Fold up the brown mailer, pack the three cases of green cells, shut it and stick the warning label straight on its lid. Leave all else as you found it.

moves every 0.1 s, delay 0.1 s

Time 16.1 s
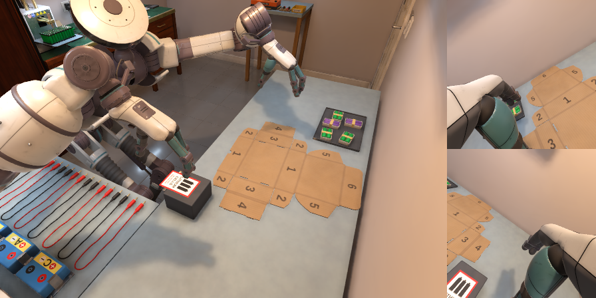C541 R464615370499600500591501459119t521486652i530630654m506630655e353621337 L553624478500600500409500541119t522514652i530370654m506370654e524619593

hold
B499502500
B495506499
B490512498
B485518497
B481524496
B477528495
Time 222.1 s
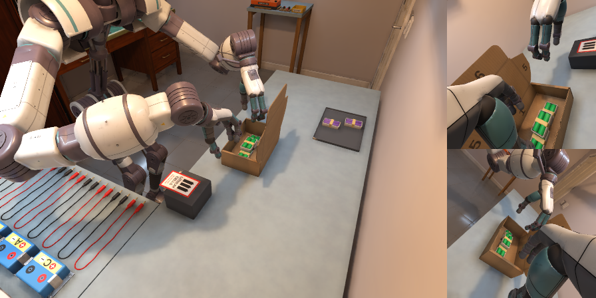C541 R502642416526597495551491586066t521515653i529601655m506601655e372612373 L527644472501600500465500594066t521486653i530399654m506399654e500645594

R509493504501491498500 L504485515499520500500
R508493504501491498500 L506486513499520500500
R508493504501491498500 L507487512498519499500
R509494504501491498500e515499503 L507488510497519498500
R509494504501491498500 L508490508497519498500
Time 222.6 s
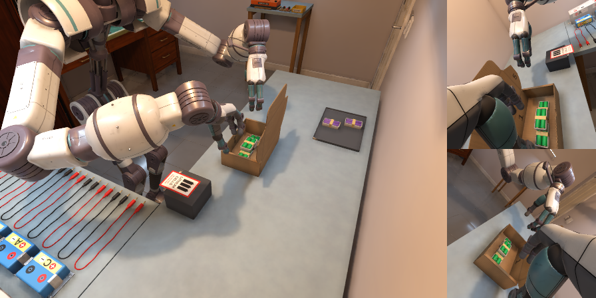C541 R506638418530596502536487592066t521515653i529601655m506601655e379613374 L530637478503600497499503600066t521486653i530399654m506399654e503639599

R509493504501491498500 L509491506496519498500
R508494504501491498500 L510492505495519498500
R509493503501491498500 L511492503494518497500
R508493504501491498500 L512493502494518496500
R508494504501491498500 L512494501494518496500
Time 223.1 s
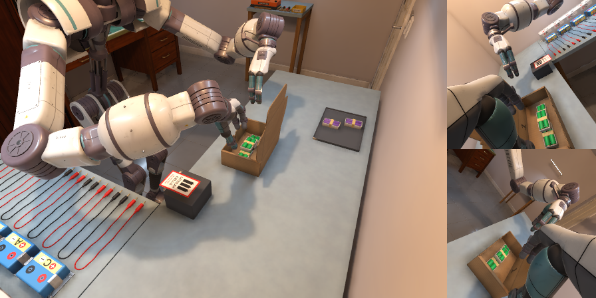C541 R511635421532594509520484597066t521515653i529601655m506601655e387613376 L535632481505599487533511594066t521486653i530399654m506399654e505636599

R509494505501491498500 L512494501494518496500
R509494504501491498500 L513494500493518496500
R509493504501491498500 L514495500493518496500
R509494503501491498500 L513495500493518496500
R509493504501491498500 L513494500493518496500
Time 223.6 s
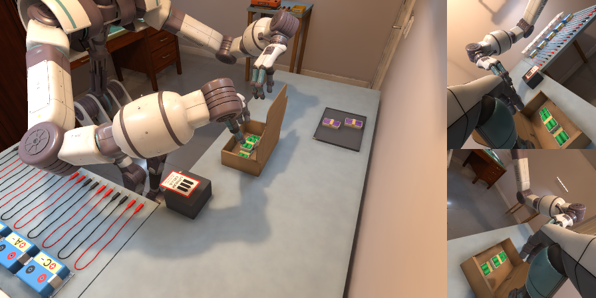C541 R515632423534593516503482598066t521515653i529601655m506601655e396613379 L541629480506596473562518576066t521486653i530399654m506399654e508634594

R509493504501491499500 L513494500494518496500
R509493504501491498500 L513495500494518496500
R509494504501491498500 L513495501494518496500
R508494504500492498500e516494505 L513495500494517496500
R505495503500495499500e511494502 L508496500496511497500
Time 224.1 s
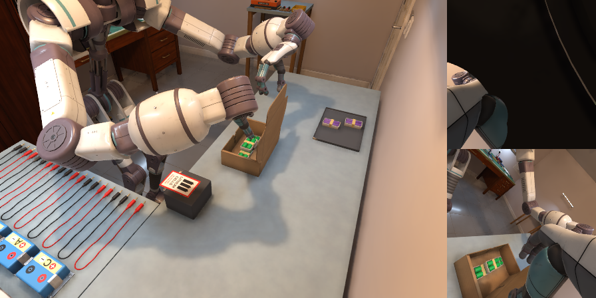C541 R520628426534591524486480597066t521515653i529601655m506601655e405612383 L548626480501592460584521550066t521486653i530399654m506399654e511630586

L503499500
R499501500500499500500
hold
hold
hold
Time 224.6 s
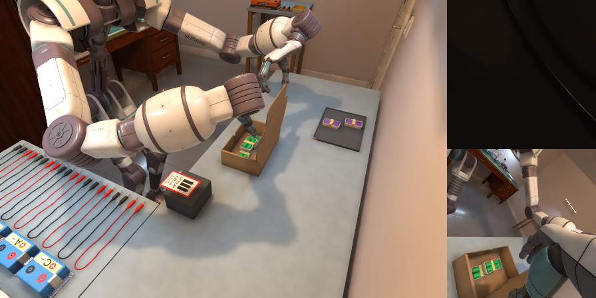C541 R521627426534591525483480596066t521515653i529601655m506601655e406611383 L549625480500591458588520543066t521486653i530399654m506399654e512629585

R501500500
R501499500
R501499500 L500501501
hold
hold
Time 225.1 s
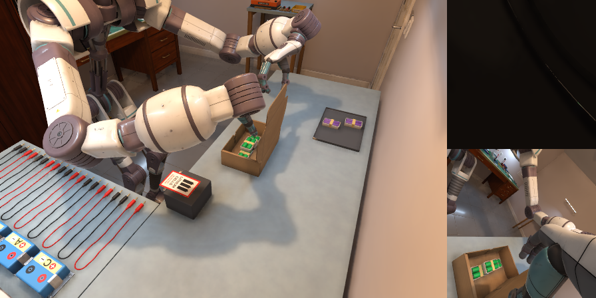C541 R521627426534591525483480596066t521515653i529601655m506601655e407611383 L549625480500591458588520544066t521486653i530399654m506399654e511629585

hold
R514503493 L514503493
R525508487499500499500 L525508487500500499500
R523517489 L523517488
R512525495500501500500 L512524494500499499500
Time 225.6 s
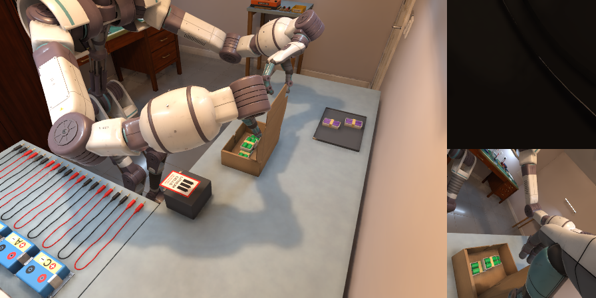C541 R527629423535591525482480596066t521515653i529601655m506601655e412611386 L555627477500591458588520543066t521486653i530399654m506399654e513627580

R503523499501503500500 L502523499499497500500
R499516501501505501500e492508499 L498516500499495502500
R498508502503510502500e487506496 L497509500499490504500
R498504504505514503500e482508494 L497504499500485506500
R497501504506517502500e476510493 L495500500499483506500
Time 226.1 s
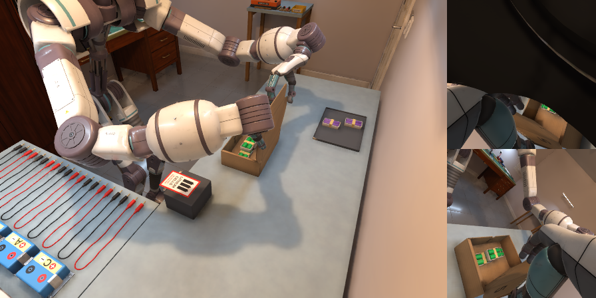C541 R529638423535591524493477597066t521515653i529601655m506601655e408615385 L556636476501590457582524552066t521486653i530399654m506399654e509633584

R496499504507518502500 L493498501498482506500
R494497505507518501500 L492497501497482505500
R494499507506519500500 L491499501496482505500
R495499508506519498500 L491499500495482504500
R495498509506518497500 L490498499494482504500t502498500
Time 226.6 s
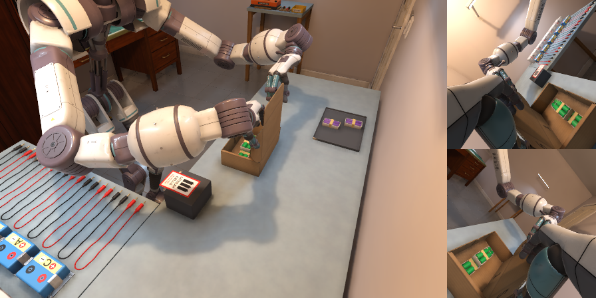C541 R527637425539589521524467591067t519514653i529601655m506601655e394621382 L553636476506589455559533574067t519487653i530399654m506399654e502642594

R496498510507518497500t503501500m499500499 L489498496494482503500t503498500
R497498512507518497500t504502500e472506494 L488498494494482503500t504497500
R499499515506517496500 L487498491493483502500t504496500
R500499519504514495500t504503500 L485499488493486501500
R504500524501505495500 L484500483496495498500t504495500m500499501
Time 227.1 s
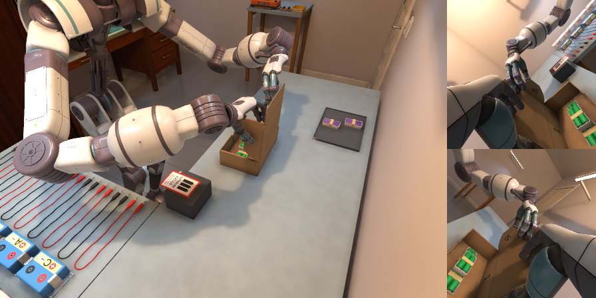C541 R526636431550585516548457576067t520513653i529601655m506600654e382624380 L548635473517585450533543584068t520488653i530399654m506399654e493652601

R507501524498498496500t504504501m500502501 L485501481498502496500t503494500m500499501
R507502516497496497500 L492501485499504496500
R501500504499499500500t502506501m500500501 L498500496500501499500t502493500
R488493486503503505500t500503500i500499500 L504492517503497505500
R477485470507507510500t499504500i500497500m500498500e479481486 L509485535505493511500t501494500m500500499
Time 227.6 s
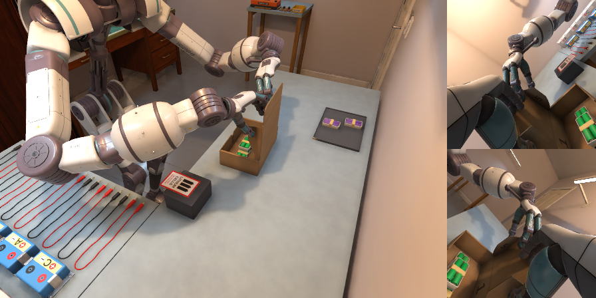C541 R528636437553584514547457577067t523514654i529601655m506602655e382624380 L544635468520583449533544584066t523486653i530399654m506398655e492652600

R474482462508509513500t498500499i501500500m500499500 L514482544506491515500
R476484462509509515500 L516485542506491516500t499500500
R484490464509509516500m500501500 L519491535507492517500t498503500
R492494465509508516500i500501500 L523494527508493517500t498504500
R500497470509507516500 L524497519508493517500t498503500
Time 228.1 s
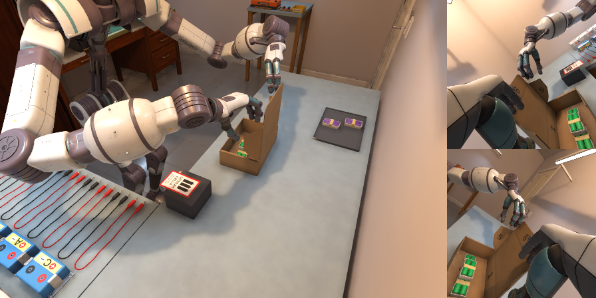C541 R515629420534592521568460561066t521515653i530601655m506601655e374614374 L551627488503592460509540591064t523483653i530399654m506398654e497644610

R505497474509507517500 L524497512508493517500
R514498482508507517500e526487500 L523498500508492517500
R522498489507508516500e533487503 L522498489508492516500
R528499493507508516500e539489506 L522500482509492515500
R527499494507508515500e537489507 L522499482508492514500
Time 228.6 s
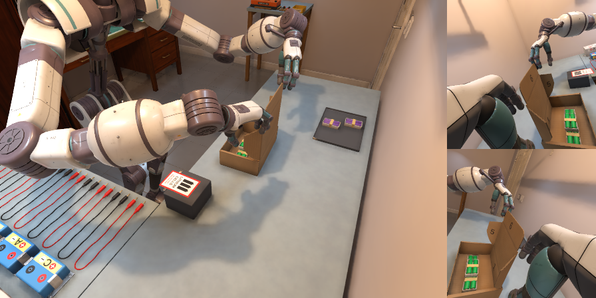C541 R520628410510594533585474546066t521515653i530601655m506601655e388609375 L561626490479594472487526596066t521485653i530399654m506398654e506634601

R518500496504505510500e524493505 L514500488506495509500
L504499495502498503500
hold
hold
hold
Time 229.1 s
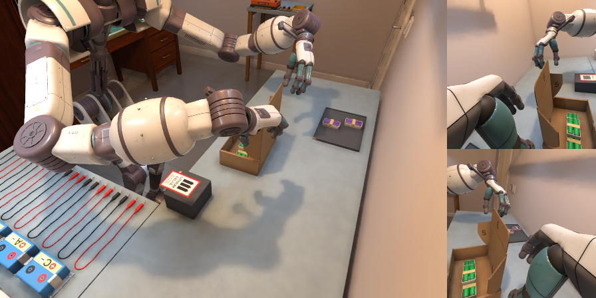C541 R526628409501593538590483540066t521515653i530601655m506601655e394607376 L566626486470593477479517596066t521485653i530399654m506398654e509632596

hold
L502502500
R500501500 L501501500
hold
hold
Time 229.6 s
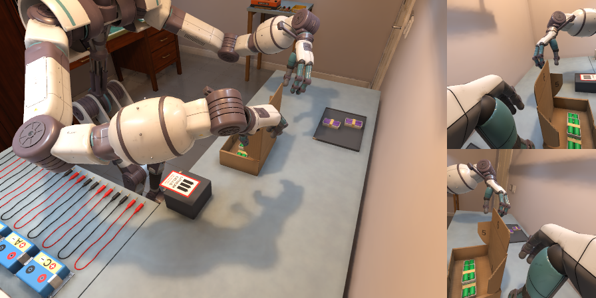C541 R526628409501593537590482540066t521515653i530601655m506601655e394607376 L566627486471593477479518596066t521485653i530399654m506398654e509632596

R500500500 L500500500
hold
R504506506501498501500 L497506494501502501500
R508515517502493503500 L490515485501505503500
R513523526502490504500 L485523477502507504500
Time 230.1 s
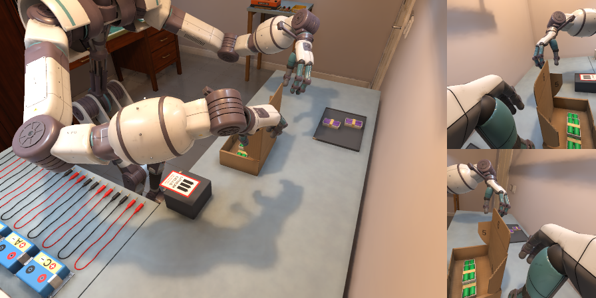C541 R527629411500592538589483542066t521515653i530601655m506601655e397608378 L565628485470593478480517597066t521485653i530399654m506398654e509632593

R515525529502489505500 L484526475502508505500
R512521527501492505500 L484521478503505504500
R505515524500499505500 L483515484504498504500
R500508520499506505500 L483508488505492503500
R498503519499511506500e493496496 L483503489505489503500
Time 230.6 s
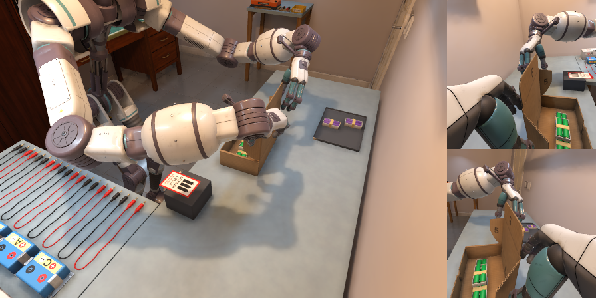C541 R532640424488591540585489551066t521515653i530601655m506601655e407612383 L556638475461591484484510598066t521485653i530399654m506398654e507636587

R500501519499511505500 L485501487504490502500
R504501521499507503500 L487501483502493501500
R501504520498503498500 L486504487499497498500
R490506516497500493500t502501501 L481505497497500493500
R479508512495500489500t502502501 L477508508495500489500t502499500
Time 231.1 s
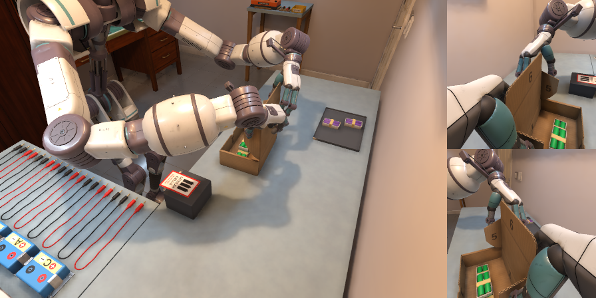C541 R532641433489592539591494540068t520513653i530601655m506602655e403612382 L549640468463591483473506596067t520486653i530399654m506398654e505640588

R475509511495500487500 L475508511494500487500
R476511511495500487500t502503500 L476511511493500488500t503498500
R479516510495500487500 L478515510494500488500i499501500
R481519509494501487500t502503500e464508493 L481519509494499487500
R482520508494502486500i500499500 L482520509493498486500
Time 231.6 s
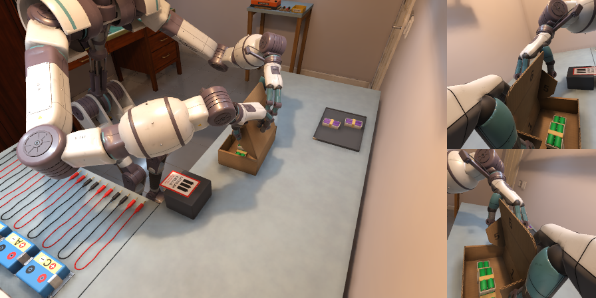C541 R521647439510595529588478542067t521514654i530602655m506602655e385618378 L538645473484595474476522594067t521486653i530398654m506398654e494649604

R483521507494502485500 L483521509493498486500
R484523507494502485500 L484522508493498485500
R489518505495501488500 L489517505494499488500t501498500
R495511503497500493500i499498500 L495509502i501501500
R500504500499500498500t501502500 L500503500t501497501
